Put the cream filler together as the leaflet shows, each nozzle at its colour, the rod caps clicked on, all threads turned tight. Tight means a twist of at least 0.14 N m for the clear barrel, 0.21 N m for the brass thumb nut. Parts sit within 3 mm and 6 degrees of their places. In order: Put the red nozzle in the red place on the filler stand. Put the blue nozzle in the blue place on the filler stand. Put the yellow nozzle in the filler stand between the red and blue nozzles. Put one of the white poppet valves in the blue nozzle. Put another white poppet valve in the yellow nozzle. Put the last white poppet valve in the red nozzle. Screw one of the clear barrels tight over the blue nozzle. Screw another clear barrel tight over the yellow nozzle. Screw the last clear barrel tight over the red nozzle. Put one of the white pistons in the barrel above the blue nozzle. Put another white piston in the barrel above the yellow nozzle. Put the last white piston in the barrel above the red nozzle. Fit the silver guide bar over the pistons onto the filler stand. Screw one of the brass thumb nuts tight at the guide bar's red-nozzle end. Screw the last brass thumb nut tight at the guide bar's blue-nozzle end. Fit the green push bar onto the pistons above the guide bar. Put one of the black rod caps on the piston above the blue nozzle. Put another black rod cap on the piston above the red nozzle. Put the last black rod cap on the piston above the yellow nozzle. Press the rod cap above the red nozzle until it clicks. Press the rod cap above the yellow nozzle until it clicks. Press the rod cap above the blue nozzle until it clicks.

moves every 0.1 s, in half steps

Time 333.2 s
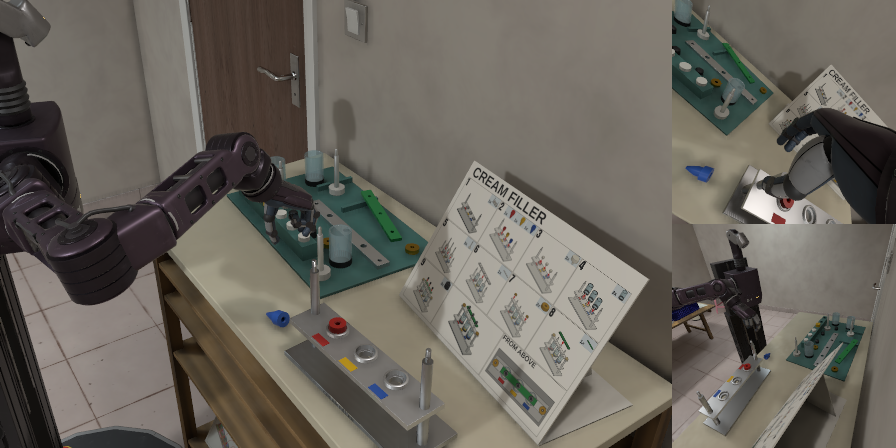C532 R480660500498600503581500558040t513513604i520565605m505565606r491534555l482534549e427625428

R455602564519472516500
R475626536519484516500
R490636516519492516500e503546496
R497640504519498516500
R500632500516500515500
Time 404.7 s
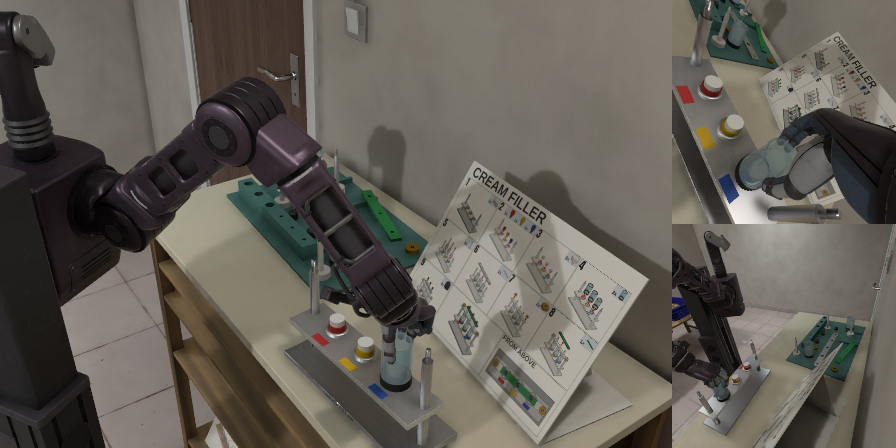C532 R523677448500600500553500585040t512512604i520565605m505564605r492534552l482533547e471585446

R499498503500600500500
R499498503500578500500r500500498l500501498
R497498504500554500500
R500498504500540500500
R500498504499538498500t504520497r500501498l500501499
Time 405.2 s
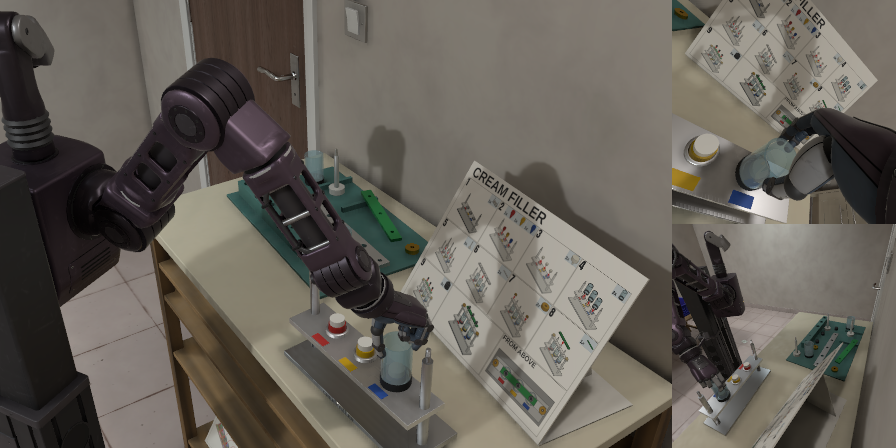C532 R523677447500600500592500539040t511512604i520565605m505564605r492534549l482534544e463580444

R498500505500538500500
R495502504501544502500e440564384
R495502504501558502500
R498500505500572500500t505520496r499501499l500501499
R500500504499582498500
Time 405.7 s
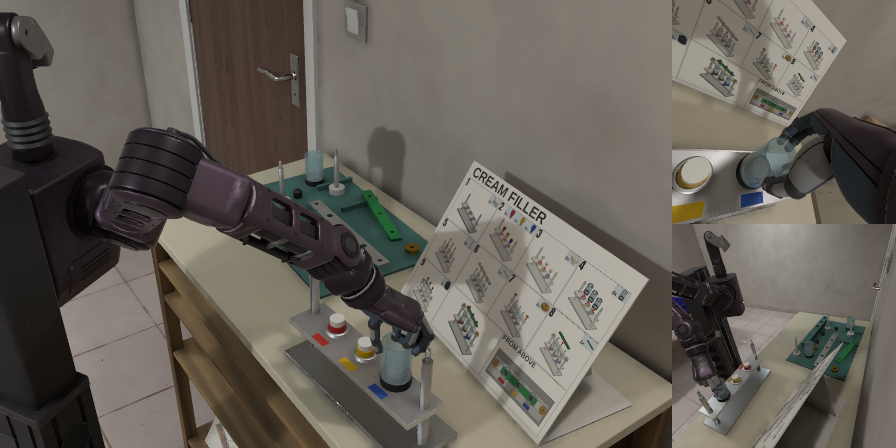C532 R523677447499600500600501497040t512513605i520566605m505565605r492535548l482535543e452593422

R501500506497588499500
R501500506499592498500
R501500506500594500500
R500498504500594500500
R500498504498594501500e568488563
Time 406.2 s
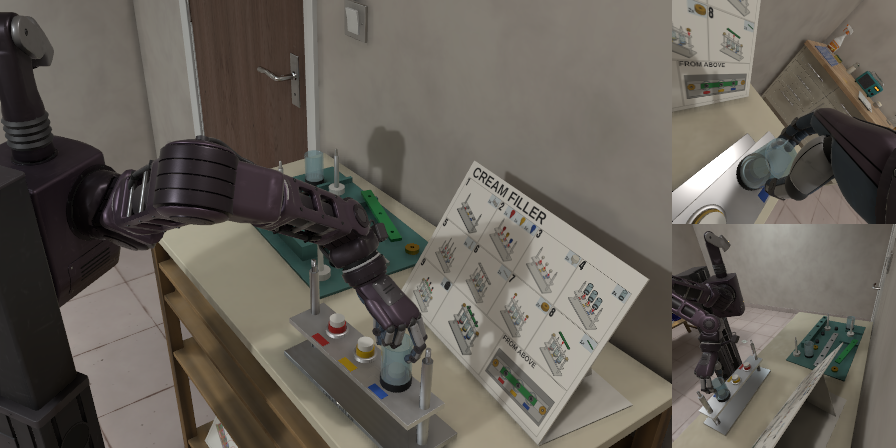C532 R523677448500600501570501428040t508513604i520565605m506565605r491535547l482535543e463596426

R500498504498578501500t510520496r500501500e555476569
R497500504500492500500t513520496m499489497e497504493
R497498504t516520496
hold
hold
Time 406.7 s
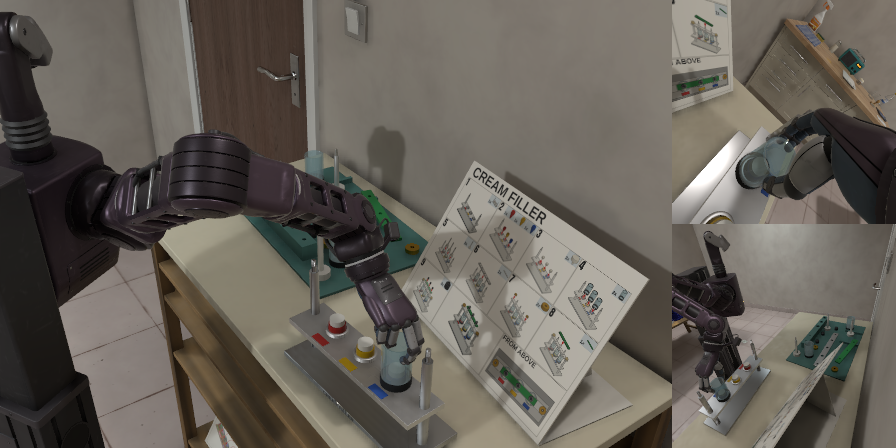C532 R523677447500600501561501421040t512513604i521566605m505565605r491536547l482535543e465596428

hold
R505498506499498498500t507517497i498491499m499492498
R505490506499496498500t504507499i499496499m500496499
R506450508499496498500t501499500i500501500m500501500
R504410518499496498500t501497500i501503500m501503500
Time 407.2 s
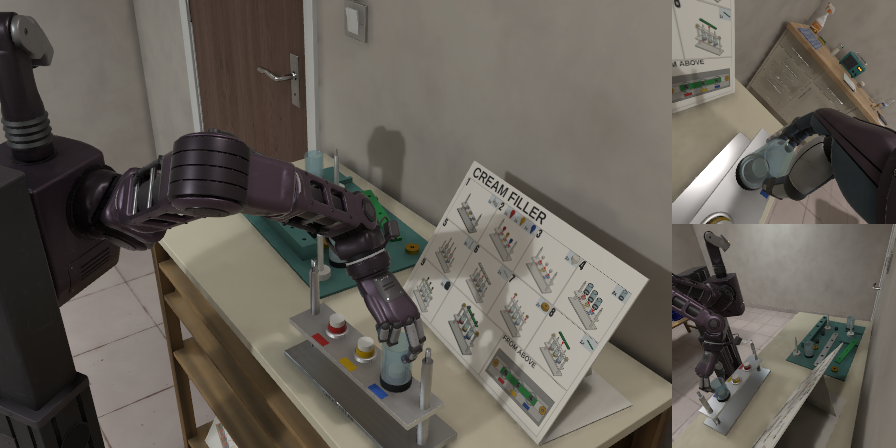C532 R524675448500600500563500422042t512511604i520566605m504566605r491536547l482535543e464595428

R490414558499488498500t500496500i501506500m501504500
R477458600500480500500t500494500i500505500m500506500r500498502l500499503e508468540
R476494625500474500500i500504500m500505500r500498503e535478554
R477504633500472500500i499502500r500498506l501498505e544486559
R475506634500472500500l500499502e544484570
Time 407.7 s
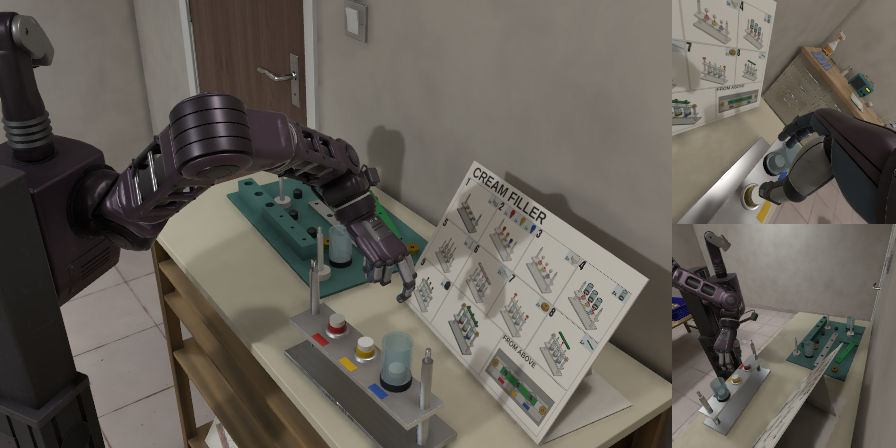C532 R520664470501600499575499433053t513506604i520572605m505572605r491534550l482534546e466587438

R473510633501472502500m500501500l501498503e549490574
R473512633501470502500r500500502e548492581
R474514632503470501500r500500502l501499502e542490593
R474516630502472499500e539494599
R472518631502472499500e539504599
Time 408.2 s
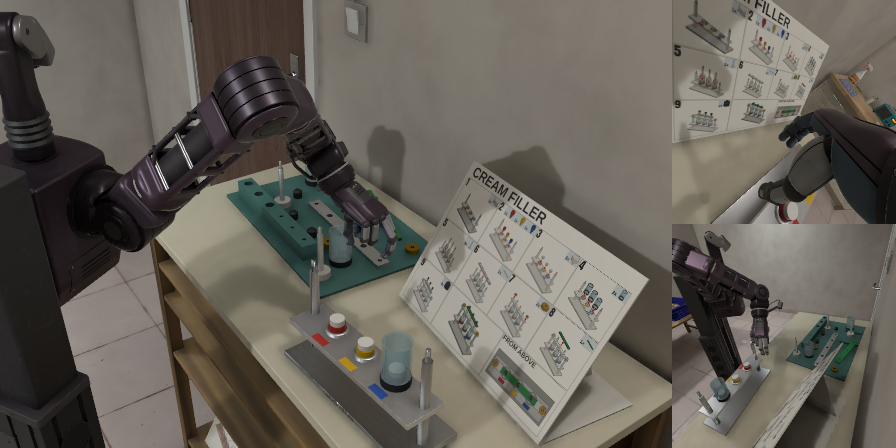C532 R513666502501600499588499453054t513506604i520573605m505573605r492534555l482532549e477584460

R473520633500472500500r500500501l500501501
R474522632503472501500e531520598
R474526630503472501500
R475532627503472501500
R474538626502472499500e519538600
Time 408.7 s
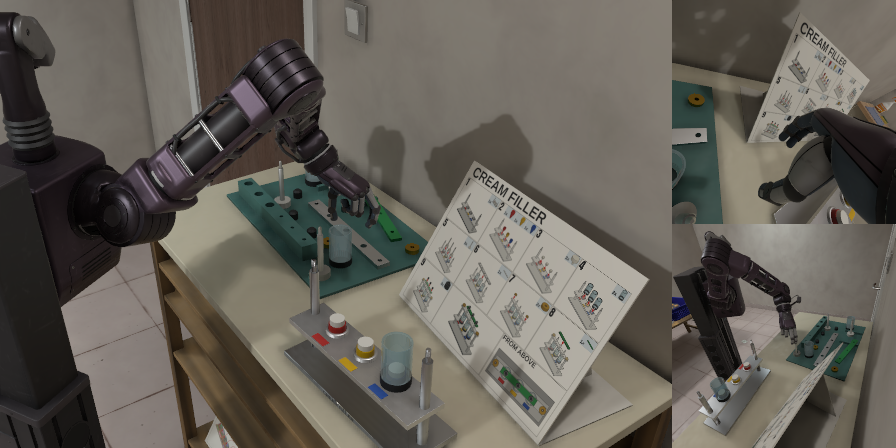C532 R507673534500600499597500474054t513506604i520573605m505573605r492534556l482533550e483587486

R475548623502472499500e522552596
R480566607503476501500e525568585
R483578586503480501500e521572576
R488558550e514552547
R494526520502494499500
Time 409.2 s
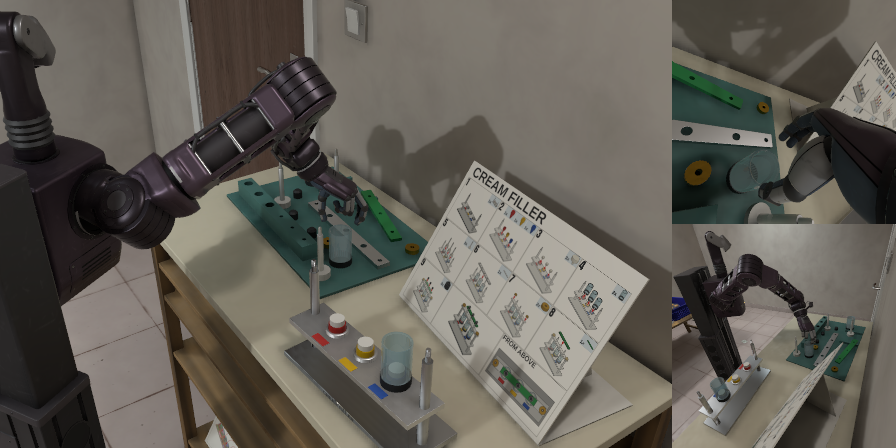C532 R503688557500600499600500491054t513506604i520573605m505573605r492534556l482533550e487602507

R497502504
hold
hold
hold
hold
R499498498
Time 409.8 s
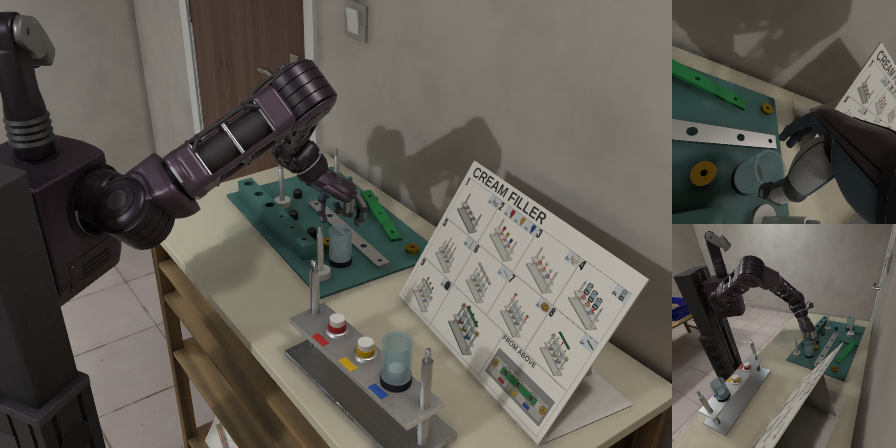C532 R503688558500600500600500492054t513506604i520573605m505573605r492534556l482533550e487602507

hold
R499498498
hold
hold
R496522497
R498542496t500501500
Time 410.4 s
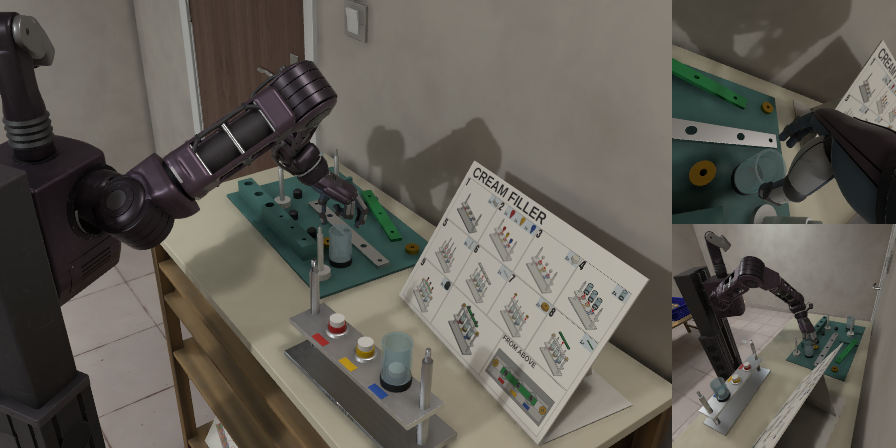C532 R503691557500600500600500492054t513506604i520573605m505573605r492534556l482533550e487603507

R498544496t500507500i500497500m500497500r500500499
R499528498t500506500i500495500m500495500r500501500
R497512499t500505500m500495500r500501500
R497504499t500504500i500495500m500495500r500500501
Rt500504500i500495500m500495500
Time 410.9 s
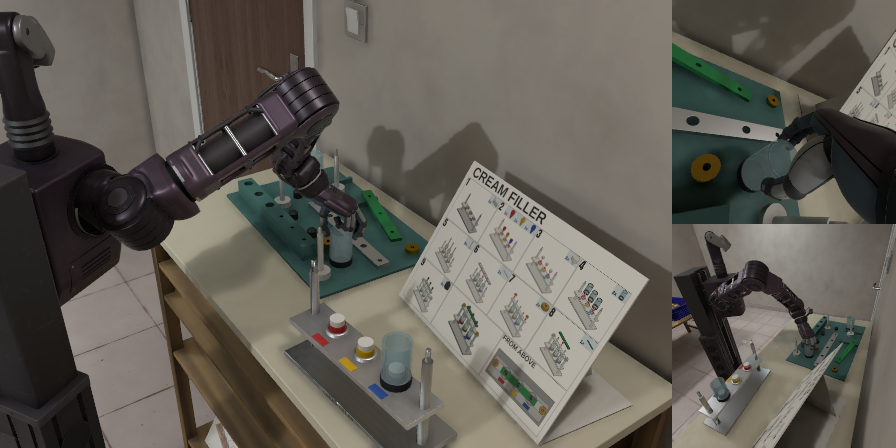C532 R503696557500600500600500492043t513511604i520567605m505567605r492534556l482533550e488606510

Rt500499500i500495500m500499500
Rt500501500i501500500
Rt500508499i500498499m500497499r500500499l500500499
Rt501517498i499495499m500493498r500500497l500500498
R498490496t501520497i499492499m500491498
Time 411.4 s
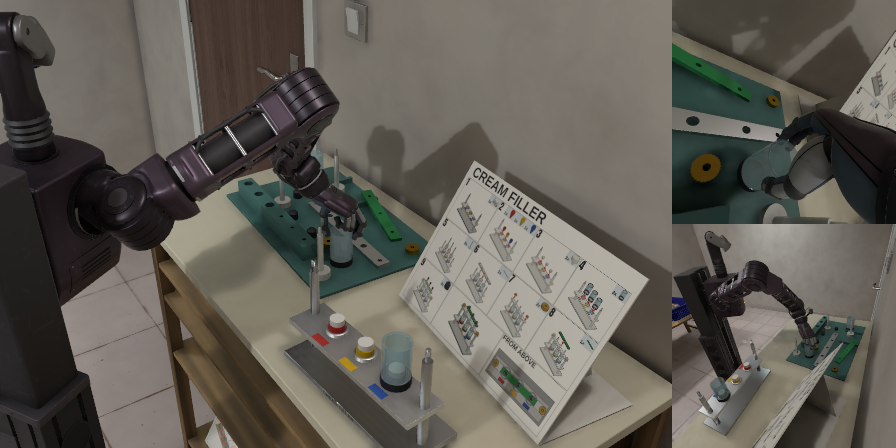C532 R503696557500600500600500492041t513513604i520565605m505566605r492534554l482533549e488606510

R499450483500498500500t501518497i499492499m500491498l501500498
R502406463500496500500t501518497i499490499m500489498r500500498l501501498
R505390431502492499500r500500498
R506402406500490500500r500500498l500500498e501450364
R508422387500488500500e493460350
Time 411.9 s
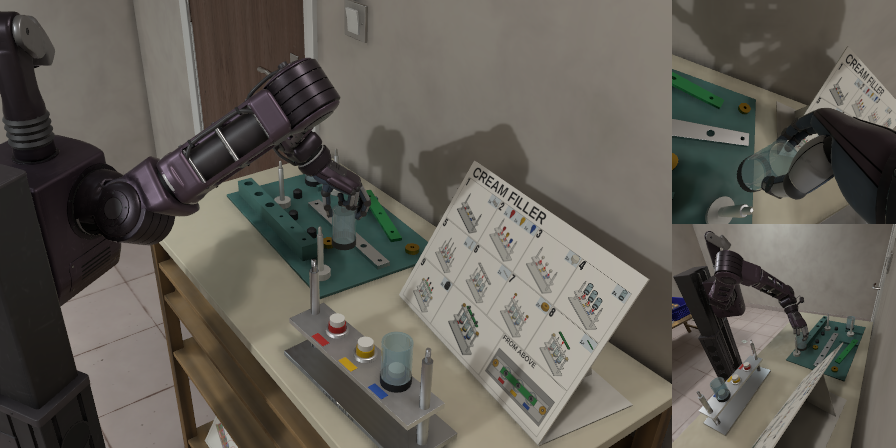C532 R505675542500600501600500498040t513513605i520565605m505566605r492534551l482534546e489595489

R511440379497486499500t501519496r500500498l500500498e475464350
R511454370497484499500e465480339
R511462366497484499500e454494334
R510472364498484501500r500501498l500501498e435500341
R510478364498484501500e415502350
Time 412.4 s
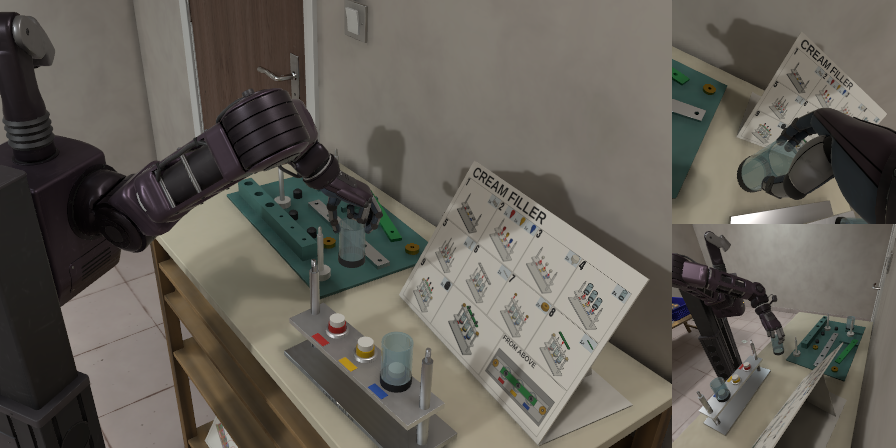C532 R508665510500600501599500512040t513513604i520565605m505566605r492534549l482534544e479591450

R510482364498486501500e400508361
R511486362499486498500e395534364
R513490361499484498500r500501499e396564370
R513496361497484499500e398590380
R514504362498484501500e405608399
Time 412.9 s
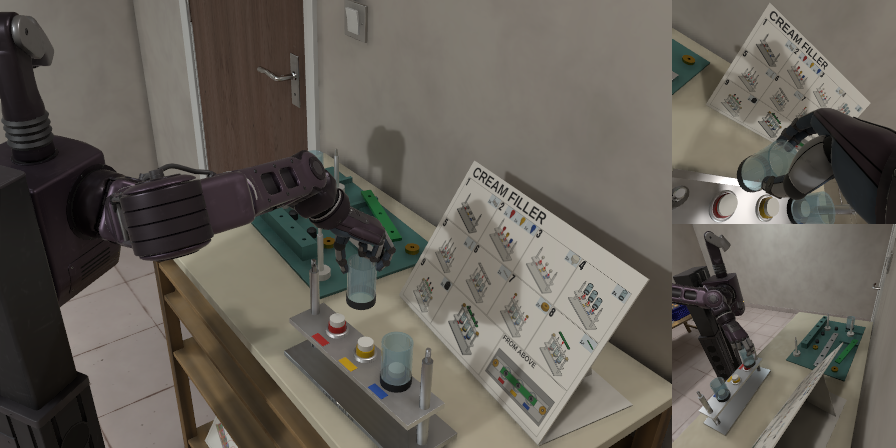C532 R511663477501600501597499526040t513513604i520565605m505566605r492535547l482535543e454602417

R511512375498486501500e419614423
R508512419498490501500e450580455
R502506468e481534484
hold
hold
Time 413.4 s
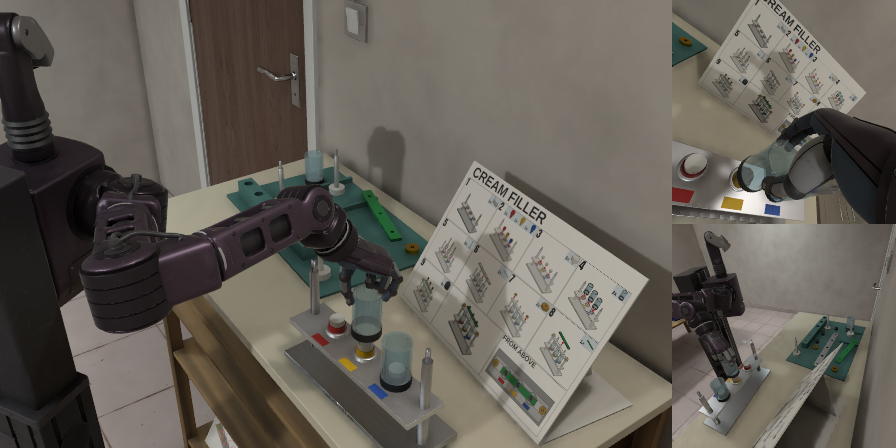C532 R513665463500600501595500532040t513513604i520565605m505566605r492535547l482535543e443618406

hold
R498498501
hold
R499488503e500490500
R499472503e500474500
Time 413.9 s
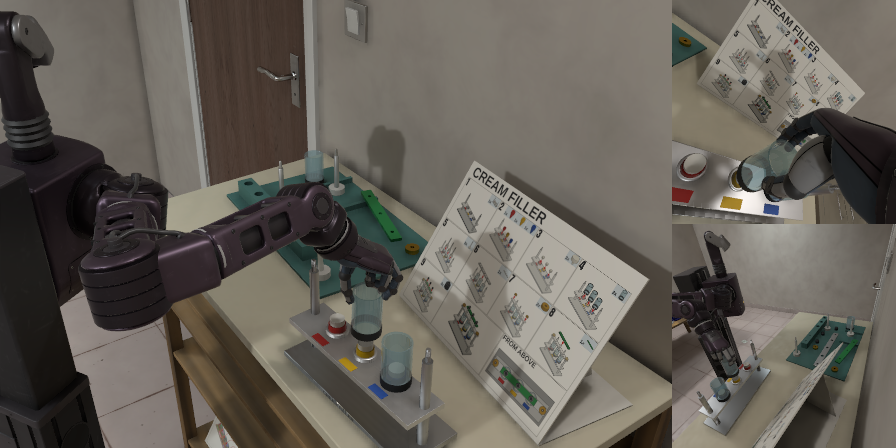C532 R513663462500600500595500531040t513513604i520565605m505566605r492535547l482535543e443618406

R499456503e500460500
R499448503e500454500
R499450503e500454500
R499460503e502458499
R499478503e502472499
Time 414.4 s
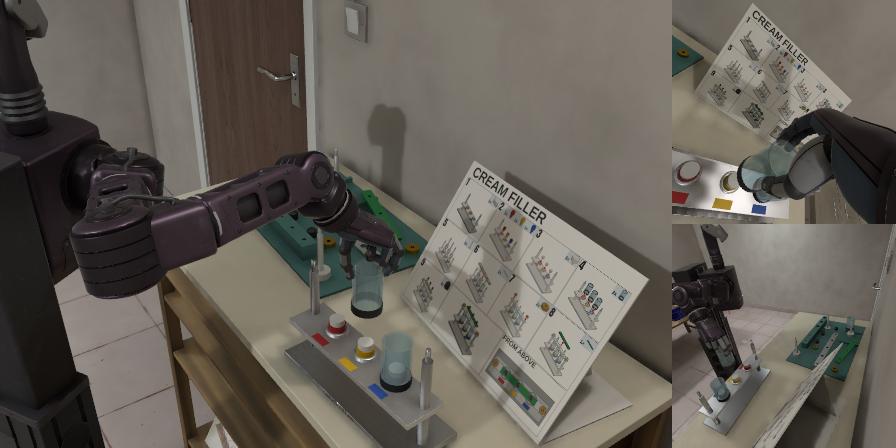C532 R513652462500600500595500531040t513513604i520565605m505566605r492535547l482535543e443607406

hold
hold
hold
hold
R497528504499508498500
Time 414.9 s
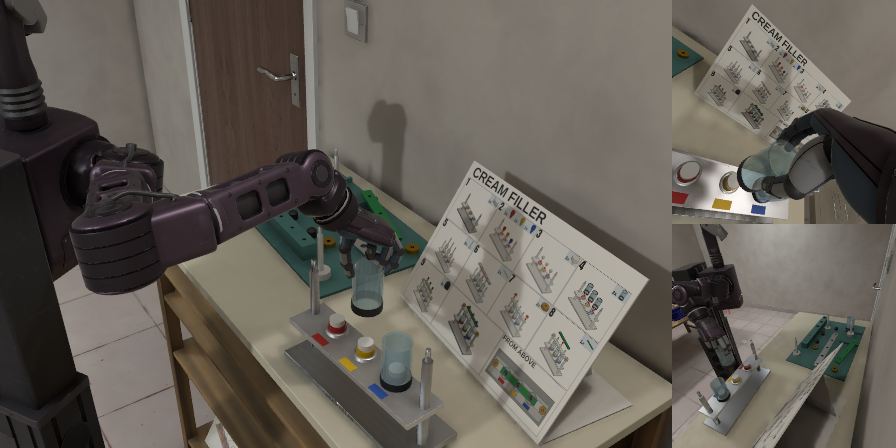C532 R513652462500600500595500531040t513513604i520565605m505566605r492535547l482535543e443606406

R495558504499514498500
R496576506500518500500
R498572505500516500500e521534499
R497546504500510500500e516526501
R497518504e506514499
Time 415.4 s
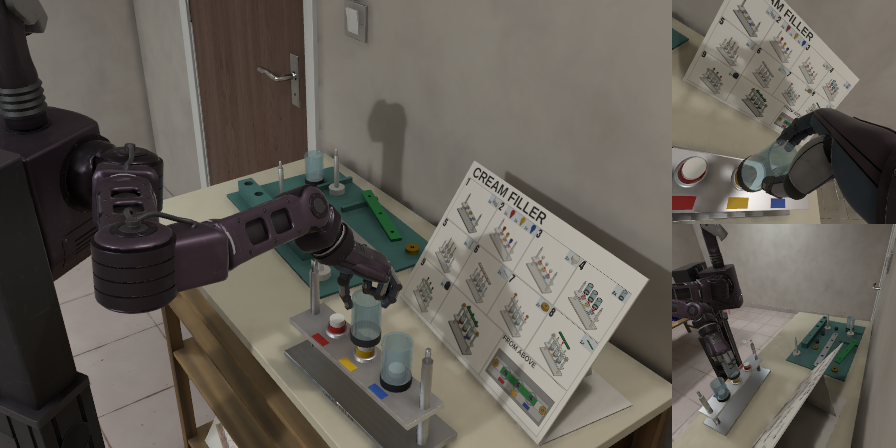C532 R512668463501600500598499520040t513513604i520565605m505566605r492535547l482535543e446611406

hold
hold
R499498503498500501500
hold
hold
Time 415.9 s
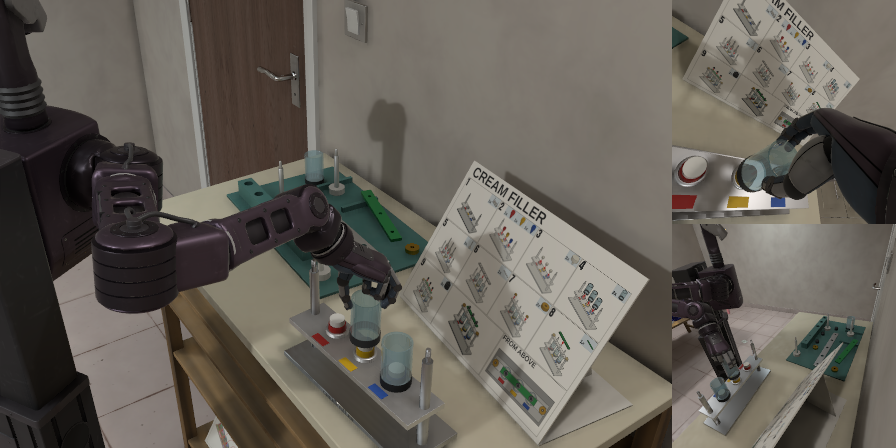C532 R512667463500600500598500520040t513513604i520565605m505566605r492535547l482535543e447611406

R500502504500504500500
R503506505500506500500
R500520504
R499530503
R497534504
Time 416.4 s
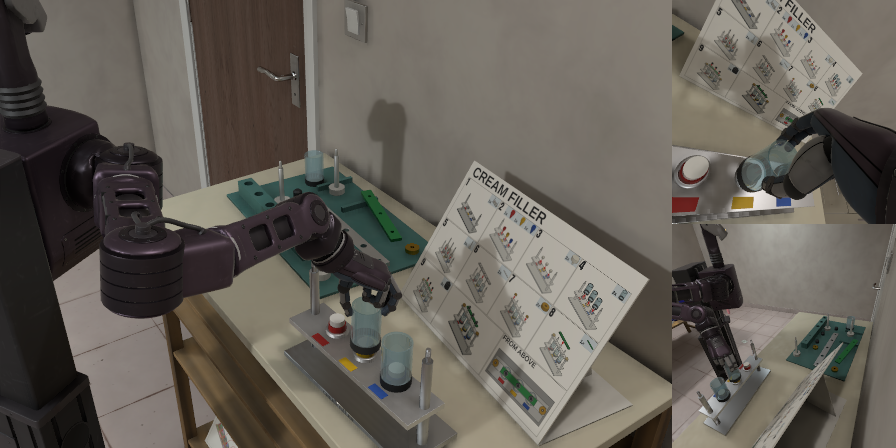C532 R512672463500600500599500517040t513513604i520565605m505566605r492535547l482535543e448613406

R499528503
R499518503
R499508503500508500500
R498504501498550501500
R499502498498592501500e569492529
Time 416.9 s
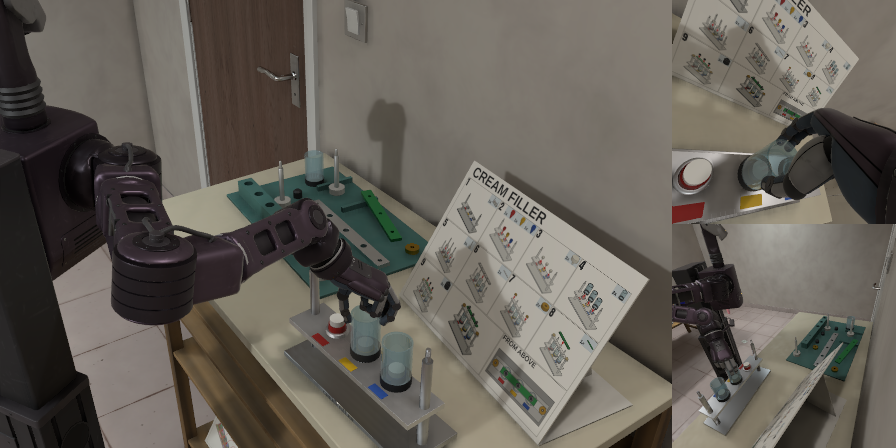C532 R512675463500600500600500497040t514512604i520565605m505565605r492535547l482535543e451616407

R500500500498604501500e589460546
R500500500497592499500e590424563
R498500501497582499500e585404581
R498500501500582500500e578396598
R498500501500588500500e568412605
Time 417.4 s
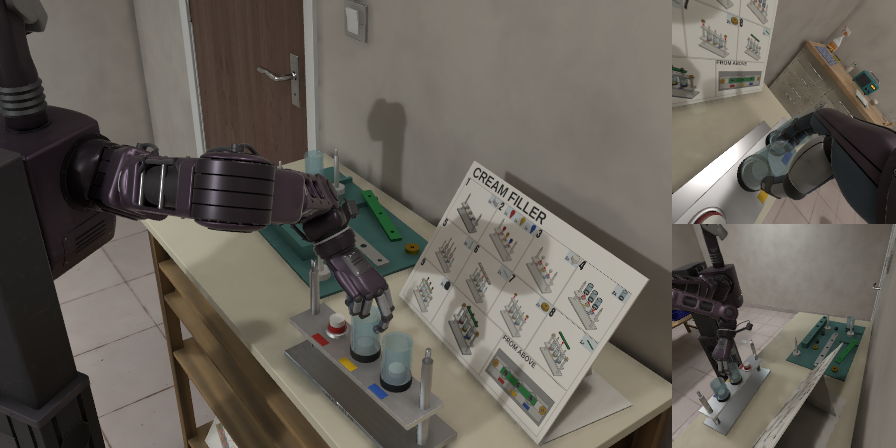C532 R513675463500600500569500428040t514512604i520564605m505565605r492535547l482535543e472598424

R498500501500592500500e558434603
R498500501500604500500e551454597
R496500502500618500500e545462598
R496500502500626500500e537466600
R496498502500628500500e530468603
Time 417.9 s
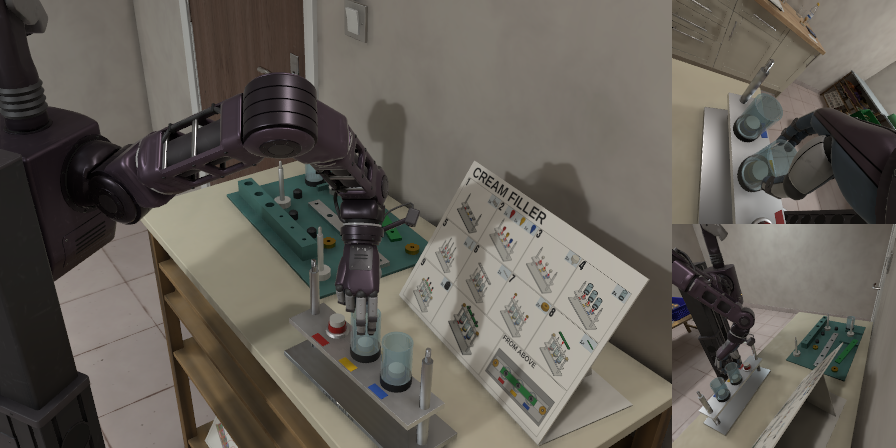C532 R512676462500600499480499402040t513512604i520564605m505565605r492535547l482535543e484586448

R497498504500628500500e525484584
R498500505502626499500
R498500505502628499500e516526497
R497500504503628501500
R498500505503630501500
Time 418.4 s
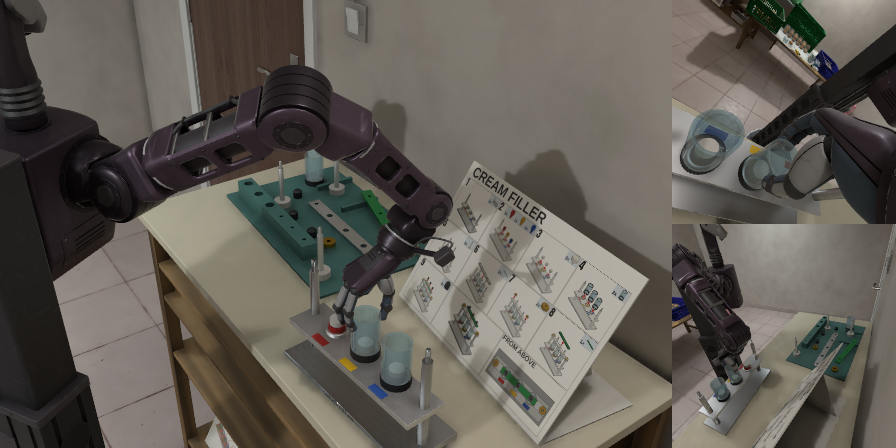C532 R512676462500600500404499473040t513514604i520566605m505567606r492535547l482535543e488587457

R498500505502628499500
R498500505502628499500
R500500504502628499500
R501500506502628499500
R501498506502628499500
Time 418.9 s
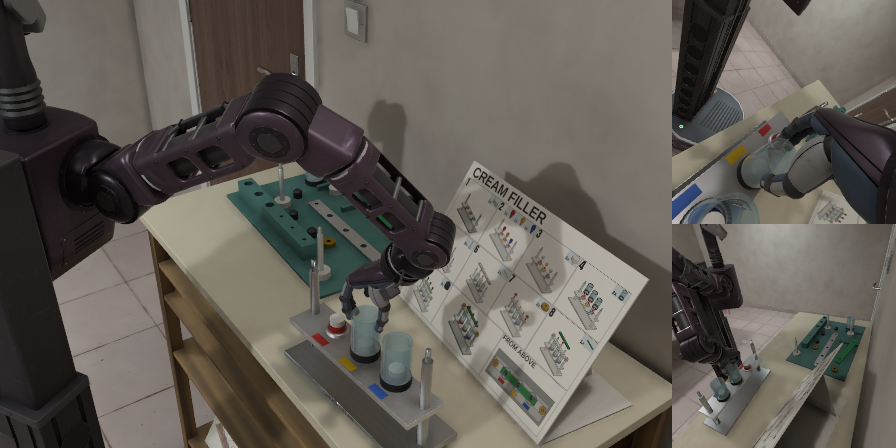C532 R512676462500600500432500573040t516513604i520566605m506566606r492535547l482535543e484587448

R500500504502628499500t497517497r499501499
R502500504500628500500e454462473
R502500504500630500500
R502500504500628500500
R502500504502620499500t495519496m499491497
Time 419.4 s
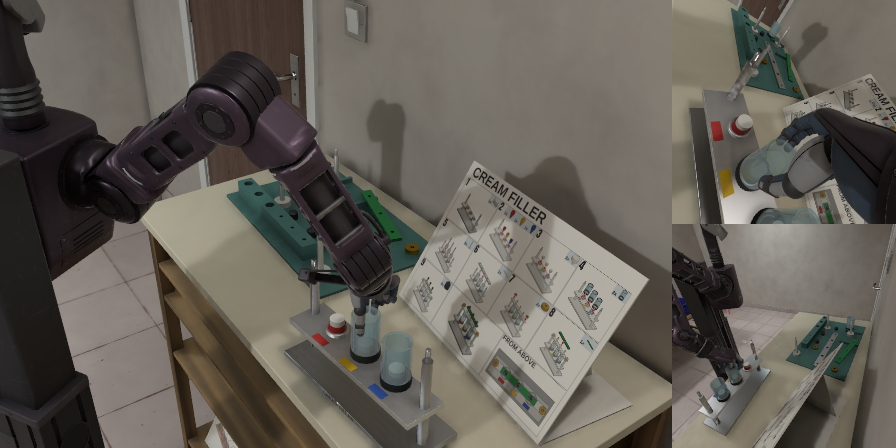C532 R512676463500600500534500594040t516512605i520564605m506564605r491536547l482535543e472578441

R503500501502614499500
R500500500500604500500
R496502500499594503500t495521496i499494499m500494498e413580373
R496502500499586503500e437594397
R498502501500590500500e474584437
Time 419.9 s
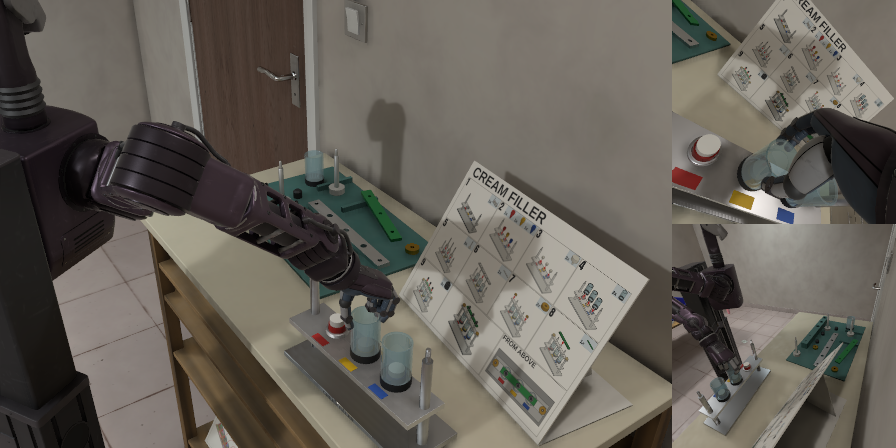C532 R512676463499600500593501538040t513512604i521565605m506565605r491536547l482535543e454588418

R499502503497606499500
R499502503497620499500i498492498m499491498
R500500500497626499500e586530536
R500498500497626499500e602486575
R498500501497622499500e600460598
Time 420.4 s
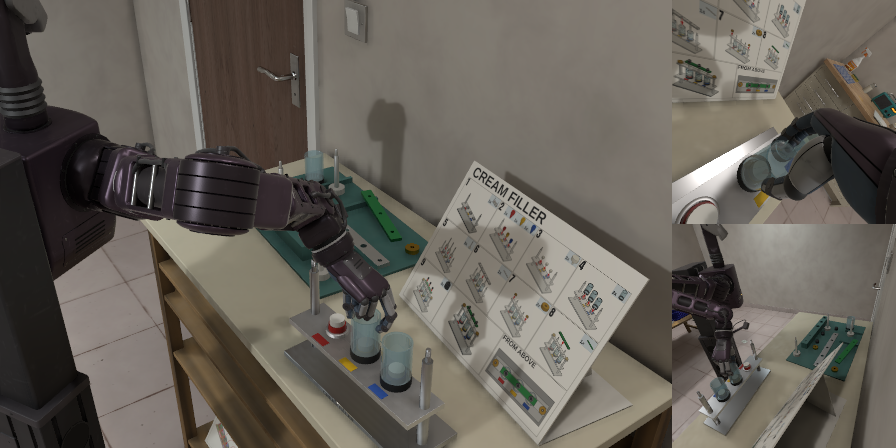C532 R513676463499600500580501440040t512511604i520563605m505564605r491536547l482535543e468598421

R496500502497620499500e586450610
R496498500497622499500t501520496i499494499e570452613
R494500501498624501500e554460607
R495500503500628500500e542466602
R495498503500614500500e530470590
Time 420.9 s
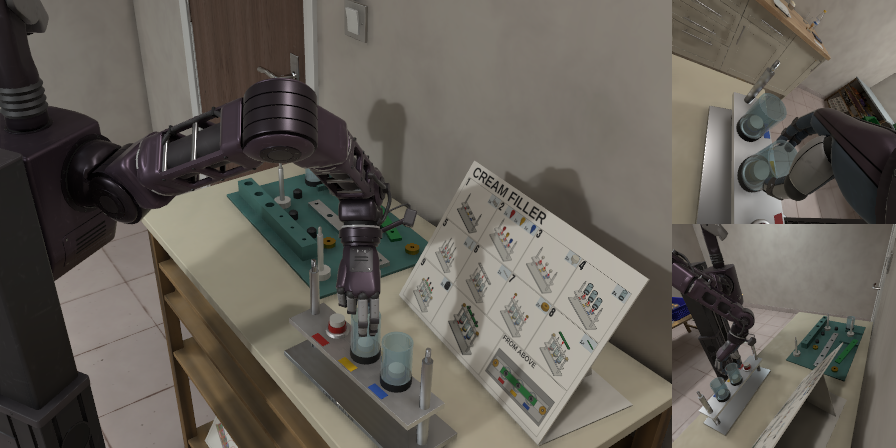C532 R513676462500600500487500401040t511512604i520564605m505565605r491536547l482535543e484587447

R495498504500570500500
Rt503519497i499492499
R495498504502504499500
hold
hold
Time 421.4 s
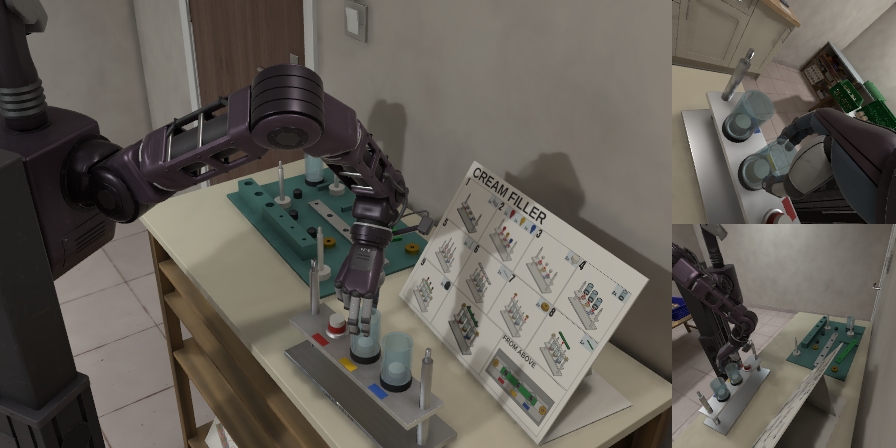C532 R512676462500600500466500406040t513514604i520566605m505566605r491536547l482535543e486585453

Rt501516497m500490498
Rt500507499i499496500m500495499
Rt500499500i500501500m500501500
Rt500497500i500502500m500502500
Rt500497500i500502500m500502500
hold
R498500501500498500500i500501500e501498506
R500500500500466500500e491472533
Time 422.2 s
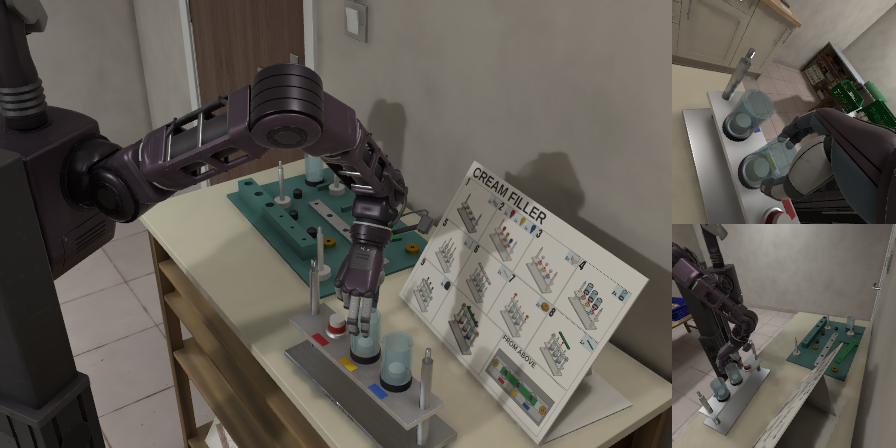C532 R512676463500600500467500406047t513510604i520569605m505570605r491536547l482535543e486585454

R500500500500420500500e481452540
R496498502498388501500t500499500i500499500m500499500r500500501l500500501
R494496501500378500500r500499503l500499503e464462490
R497498499500378500500r501497504e461482446
R497500499500378500500r500498505l501498505e454502409
